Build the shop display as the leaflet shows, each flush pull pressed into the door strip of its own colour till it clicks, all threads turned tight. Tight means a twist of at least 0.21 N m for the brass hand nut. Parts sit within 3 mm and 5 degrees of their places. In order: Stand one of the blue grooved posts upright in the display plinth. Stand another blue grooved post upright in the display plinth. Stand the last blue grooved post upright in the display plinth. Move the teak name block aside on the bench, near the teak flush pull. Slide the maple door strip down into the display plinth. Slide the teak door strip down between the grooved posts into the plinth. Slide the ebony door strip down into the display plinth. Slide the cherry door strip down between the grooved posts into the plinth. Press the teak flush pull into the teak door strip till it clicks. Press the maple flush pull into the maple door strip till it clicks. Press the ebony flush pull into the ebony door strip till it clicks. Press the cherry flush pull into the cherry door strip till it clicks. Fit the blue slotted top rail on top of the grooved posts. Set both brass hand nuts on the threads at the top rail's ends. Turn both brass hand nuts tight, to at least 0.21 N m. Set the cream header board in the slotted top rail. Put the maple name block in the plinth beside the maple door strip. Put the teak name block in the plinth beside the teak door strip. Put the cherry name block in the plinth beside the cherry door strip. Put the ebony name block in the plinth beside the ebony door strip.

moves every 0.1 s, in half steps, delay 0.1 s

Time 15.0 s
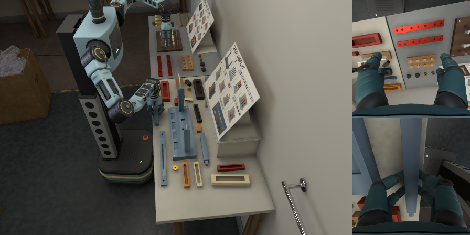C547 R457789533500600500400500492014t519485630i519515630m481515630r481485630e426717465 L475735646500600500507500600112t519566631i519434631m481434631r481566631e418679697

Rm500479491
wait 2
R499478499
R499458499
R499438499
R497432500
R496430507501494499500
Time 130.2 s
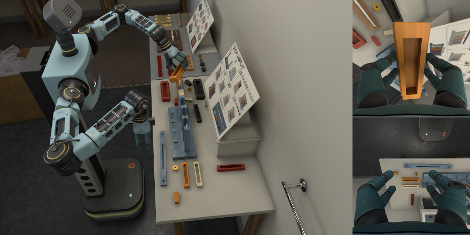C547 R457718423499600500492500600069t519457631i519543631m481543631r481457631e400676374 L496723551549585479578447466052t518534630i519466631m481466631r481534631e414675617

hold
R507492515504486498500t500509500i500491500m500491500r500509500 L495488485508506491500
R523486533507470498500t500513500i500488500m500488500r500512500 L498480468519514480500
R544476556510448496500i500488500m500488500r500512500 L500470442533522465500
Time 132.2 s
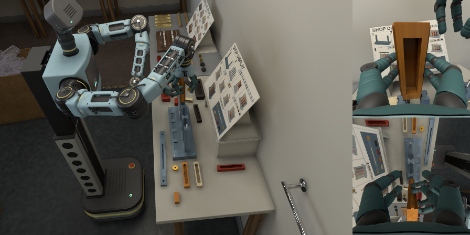C547 R499696478500600500400500492042t519471631i519529631m481529631r481471631e451664422 L496712503600501496495513401052t518534630i519466631m481466631r481534631e445668568

hold
hold
hold
L499504501500498500500
L499508501500496500500
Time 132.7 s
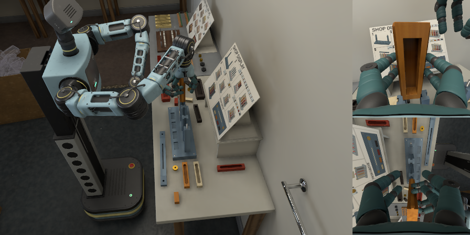C547 R499696478500600500400500492042t519471631i519529631m481529631r481471631e451664422 L496712503600501496496512401052t518534630i519466631m481466631r481534631e445669568

L500516500500494500500
L500520500500494500500
L500520500
L499516501
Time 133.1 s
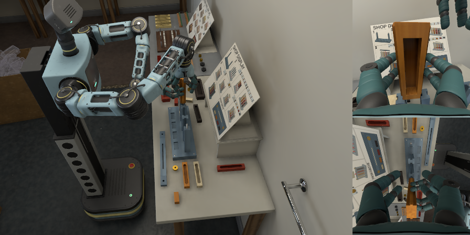C547 R499696478500600500400500492042t519471631i519529631m481529631r481471631e451664422 L496715503600502499499512401052t518534630i519466631m481466631r481534631e445671566

L499510499
L497508494
L497506494
L497506497497500500500
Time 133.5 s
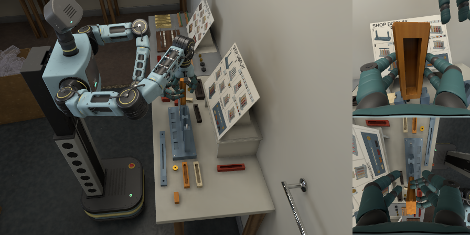C547 R499696478500600500400500492042t519471631i519529631m481529631r481471631e451664422 L496717502600502499499512401052t518534630i519466631m481466631r481534631e446673565

L497508506494500500500
L496508510490500499500
L496510513487500499500
L497508514487500499500
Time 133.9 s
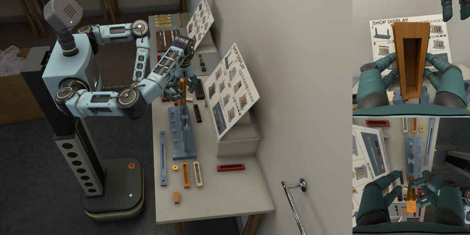C547 R499696478500600500400500492042t519471631i519529631m481529631r481471631e451664422 L496719503600501499499508400052t518534630i519466631m481466631r481534631e446674566

L497510514487500499500
L497510514490500499500
L496512510493500499500
L497512506
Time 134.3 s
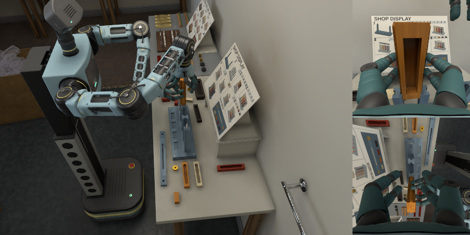C547 R499696478500600500400500492042t519471631i519529631m481529631r481471631e451664422 L496721505600501499499501400052t518534630i519466631m481466631r481534631e445676568

L497508503
L497504500
hold
hold
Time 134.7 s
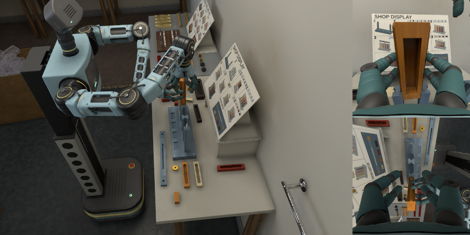C547 R499696478500600500400500492042t519471631i519529631m481529631r481471631e451664422 L496722505600501499499501400052t518534630i519466631m481466631r481534631e445677568

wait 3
R496500510
R496504521
R495508540
R494514558 Lt500475494i500540484m500540483r500461486
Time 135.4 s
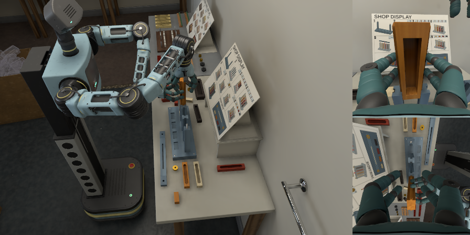C547 R499697480500600500400500492042t519471631i519529631m481529631r481471631e452664424 L496722505600501499499501400052t518534630i519466631m481466631r481534631e445677568

R493516574
R490518582500500500500
R492518581
R492518575
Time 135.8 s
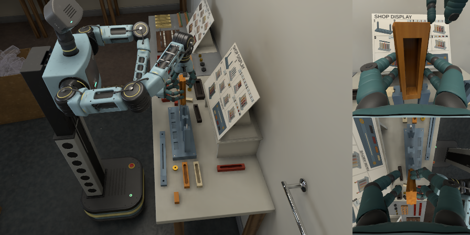C547 R498701495500600500400499492042t519471631i519529631m481529631r481471631e454665434 L496722505600501499499501400052t518534630i519466631m481467631r481534631e445677568

R491516564e503500552
R491514553
R492508537
R495506526500498500500
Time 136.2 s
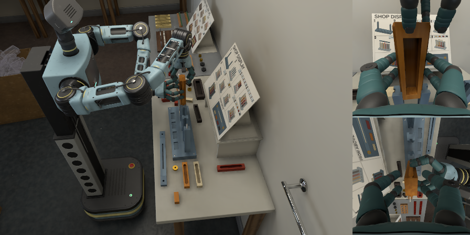C547 R498703503500600500400500492042t519471631i519529631m481529631r481471631e454665442 L496722505600501499499501400052t518534630i519466631m481467631r481534631e445677568

hold
hold
hold
Rt500506500i500494500m500494500r500506500
Rt500502500i500496499m500496499r500504499
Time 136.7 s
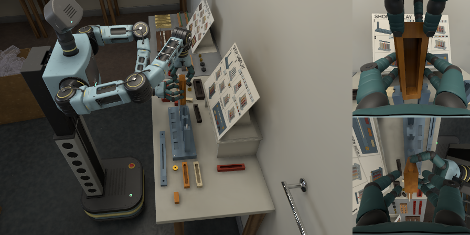C547 R497704505499600500400499491042t519471631i519529631m481529631r481471631e454665444 L496722505600501499499501400052t518534630i519466631m481467631r481534631e445677568

Rt500509498i500485496m500485496r500515496
Rt500505500i500495500m500495500r500505500
Ri500497501m500496501r500503501
Rt500498501i500502501m500502501r500499501
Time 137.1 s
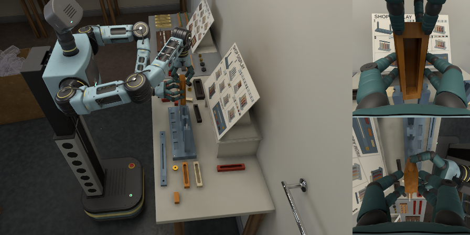C547 R497703505499600500400499491026t519479631i519521631m481521631r481479631e454665444 L496722505600501499499501400052t518534630i519466631m481467631r481534631e445677568

Rt500507498i500487496m500487496r500513496
Rt500516494i500474489m500474489r500526489
Rt500522490i500468483m500467483r500533483
Rt500520491i500470484
Rm500470484
R497498500r500531484
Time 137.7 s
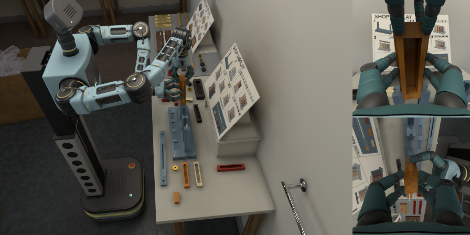C547 R497704505499600500400499491022t519481630i519519630m481519630r481481630e454665444 L496722505600501499499501400052t518534630i519466631m481467631r481534631e445677568

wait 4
R496498499
hold
hold
hold
Lt500487498i500522495m500522495r500479496
Lt500501500i500501500m500501500r500501500
Lt500502500i500498500m500498500r500502500
Lt500504500i500496500m500496500r500504500
Lt500507500i500492500m500492500r500507500
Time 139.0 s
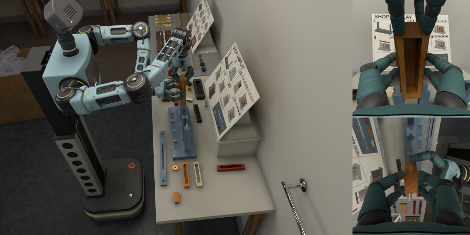C547 R497704505499600500400499491022t519481630i519519630m481519630r481481630e454665444 L496722505600501499499501400057t518537630i519464631m481464631r481537631e445677568

Lt500507500i500491500m500492500r500507500
Lt500504500i500495500m500494500r500504500
Lm500498500
hold
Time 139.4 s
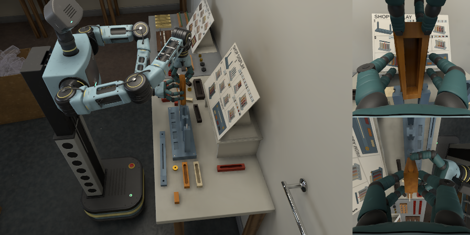C547 R497704505499600500400499491022t519481630i519519630m481519630r481481630e454665444 L496722505600501499499501400069t518543631i519457631m481457631r481543631e445677568

Lt500499501
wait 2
R496500499 L483498500
R496506499 L458498501
R497516500t500518492i500470484m500469483 L425498500
R496528502500502500500 L400498501
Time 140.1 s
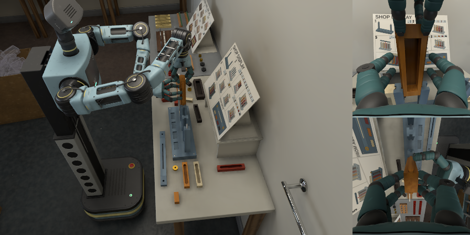C547 R497705505499600500400499491022t519481630i519519630m481519630r481481630e454666444 L490722506600501499499501400069t518542631i519457631m481457631r481543631e445677567

R496544502 L395500508496496507500
R494558500 L408504520486492520500
R497570500 L430510538472478535500
R497574500 L449514559459462546500e498488531
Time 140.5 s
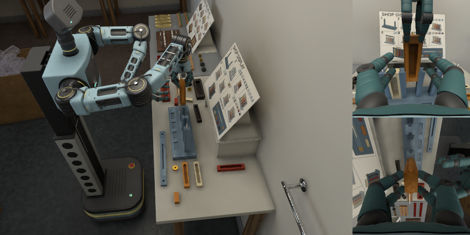C547 R497714505499600500400499492022t519481629i519519630m481518630r481481630e455670442 L474723508599511502503494400069t518542631i519457631m481457631r481543631e445681569

R497578500e501526496 L461516579447444549500e498458523
R497580500e501532496 L469516593440428545500e496438524
R497582497 L471516602437414540500e491440536
R496584499 L473518607436406535500e484440551
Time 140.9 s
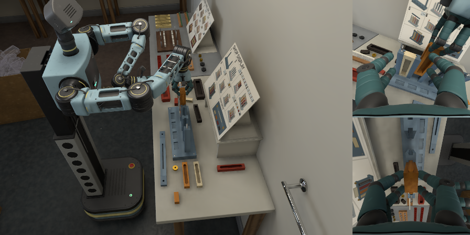C547 R497730505499600500400499492022t519481629i519519630m481518630r481481630e455676441 L468727526583545532549465420069t518542631i519457631m481458631r481543631e444673574

R497578500 L470516610437402531500e474432559
R497564500 L468516611438398527500e465424566
R497548500 L466514608441396521500e457444583
R496530499 L464512607441394518500e444476604
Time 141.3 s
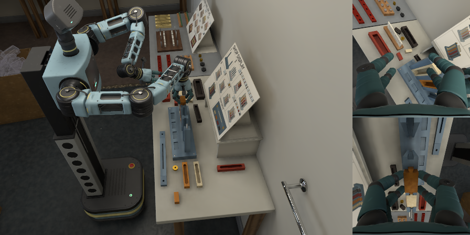C547 R497741505499600500400499492022t519481629i519519630m481518630r481481630e455682441 L463730543555568549584455468069t518542631i519457631m481458631r481543631e439661585

R497518500 L461512604442392514500
R497508500 L463510603444392510500
L463510600446392507500
L462508597448392503500
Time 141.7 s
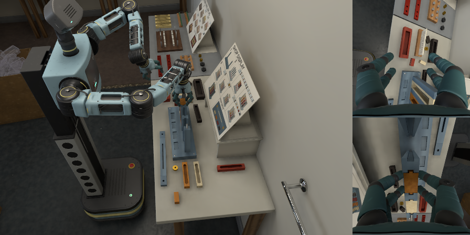C547 R497743505499600500400499492022t519481629i519518630m481518630r481481630e455683441 L456733561519587545584462538069t518542631i519457631m481458631r481543631e425664606

L464508593449392498500
L465506588452392495500
L468504583455394492500
L472502576459402491500
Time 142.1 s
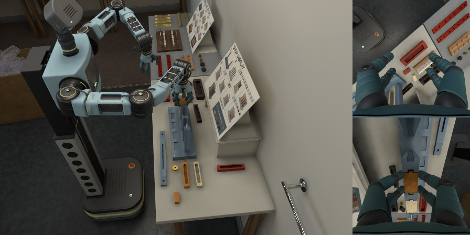C547 R497743505499600500400499492022t519481629i519518630m481518630r481481630e455683441 L450735576499598521541481589069t518542631i519457631m481458631r481543631e402671623

L476502566464414491500
L481502551472432492500
L487500534480452495500
L493498519490474496500
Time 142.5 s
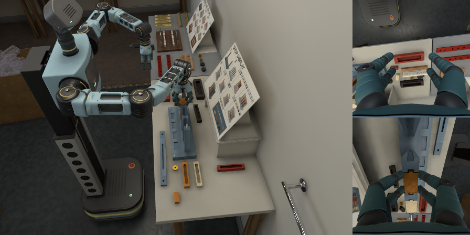C547 R497743505499600500400499492022t519481629i519518630m481518630r481481630e455683441 L446735585499600501497499600069t518542631i519457631m481458631r481543631e384676628

L497498506
hold
hold
hold
hold
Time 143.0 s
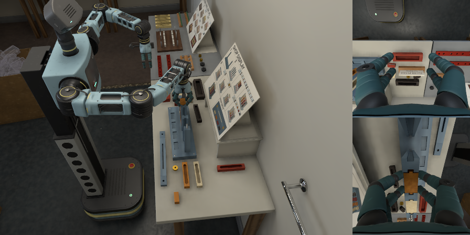C547 R497743505499600500400499492022t519481629i519518630m481518630r481481630e455683441 L446735586500600500492500600069t518542631i519457631m481458631r481543631e382677628

hold
hold
Rt500518493r500531483
R498500496 L498498496
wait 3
Rt500515495i500474488m500473487r500527487
Rt500506498i500488496m500488496r500512496
R497502497t500499500i500501500m500501500r500499500
Rt500497500i500503500m500503500r500497500
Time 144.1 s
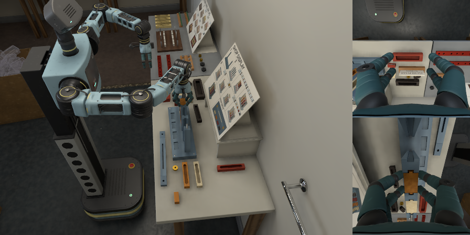C547 R497743505499600500400499492024t519480630i519519630m481519630r481480630e455683441 L446735586500600500492500600069t518542631i519457631m481458631r481543631e382677628

Rt500497500i500504500m500504500r500497500
hold
hold
Ri500502500m500503500r500498500
Rt500498500i500503500r500498500
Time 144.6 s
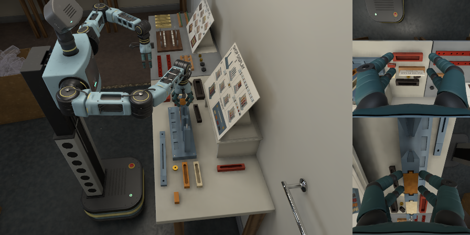C547 R497743505499600500400499492031t519477630i519523630m481524630r481476630e455683441 L446735586500600500492500600069t518542631i519457631m481458631r481543631e382677628

Rt500498501i500503501m500503501r500497501
R499498499t500498501
Rt500498501
R499496499m500501500r500499500
R497476497
R496448496
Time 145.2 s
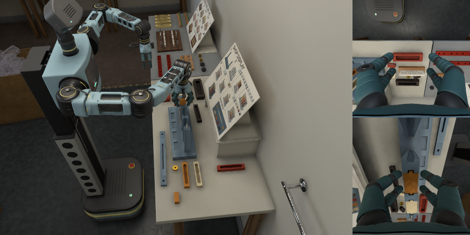C547 R497743505499600500400499492036t519474631i519526631m481526631r481474631e455683441 L446735586500600500492500600069t518542631i519457631m481458631r481543631e382677628

R490420485501506499500
R482406469503514500500
R467416436501532501500
R453436405504548504500e484474396
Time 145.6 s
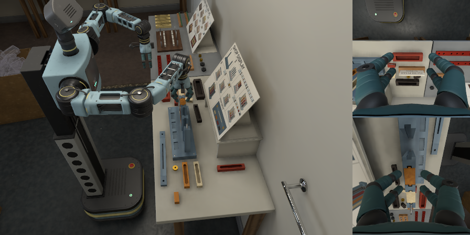C547 R496730503500600501400500497037t519474631i519526631m481527631r481473631e455677435 L446735586500600500492500600069t518542631i519457631m481458631r481543631e382677628

R441466377503564506500
R432490360503572506500
R426510352502578507500
R425520350502580507500
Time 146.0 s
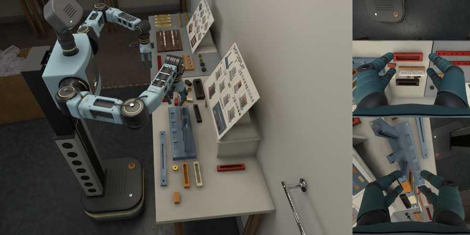C547 R486724482500600503406499533037t519474631i519526631m481527631r481473631e448677410 L446735586500600499492501600069t518542631i519457631m481458631r481543631e382676628

R425526350499584507500
R426528352497584506500e394504382
R425530353496586504500
R426530354496588504500
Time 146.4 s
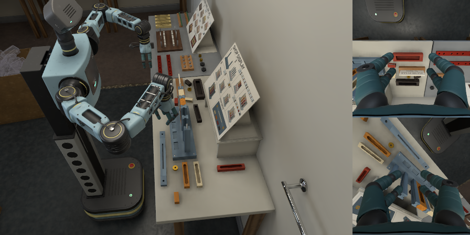C547 R474729457500600504433497574037t519474631i519526631m481527631r481473631e430678388 L446735586500600499492501600069t518542631i519457631m481458631r481543631e382677628

R428528364494584503500
R435524377494576503500
R447520402494562503500
R459514425494548503500
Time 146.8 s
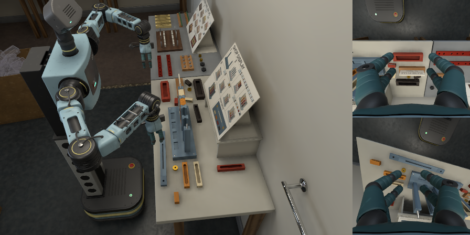C547 R463733434501600502475498597037t519474631i519526631m481527631r481473631e408678376 L446735586500600500492500600069t518542631i519457631m481458631r481543631e382677628

R474510455494530503500
R487504479
hold
hold
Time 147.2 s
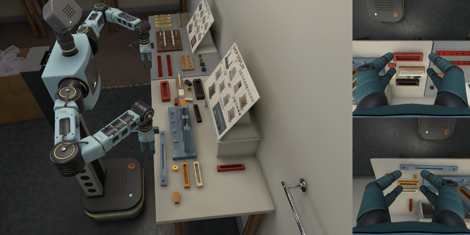C547 R459735426500600500492500600037t519474631i519526631m481527631r481473631e403678375 L446735586500600500492500600069t518542631i519457631m481458631r481543631e382677628

hold
hold
hold
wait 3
B502499500
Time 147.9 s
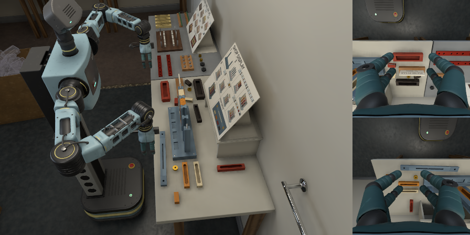C547 R459735426499600500492500600037t519474631i519526631m481527631r481473631e403678375 L446735586500600500492500600069t518542631i519457631m481458631r481543631e382677628

B511495500
B524489500
B536483500
B545479500
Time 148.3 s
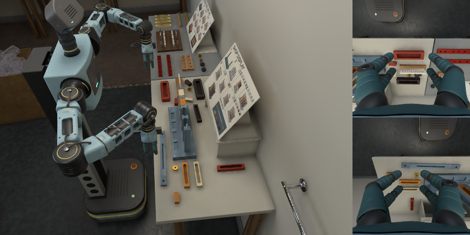C547 R466734424500600499492501600037t519474631i519526631m481527631r481473631e412678371 L453735583501600499492501600069t518542631i519457631m481458631r481543631e391677624

B548477500
B546478500
B538482500
B527488500
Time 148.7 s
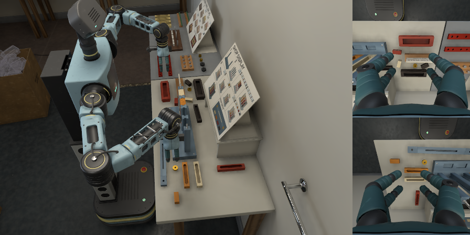C547 R488736415499600500492500600037t519474631i519526631m481527631r481473631e431678364 L475735575499600500492500600069t518542631i519457631m481458631r481543631e410677617

B513494500
R489494506
hold
hold
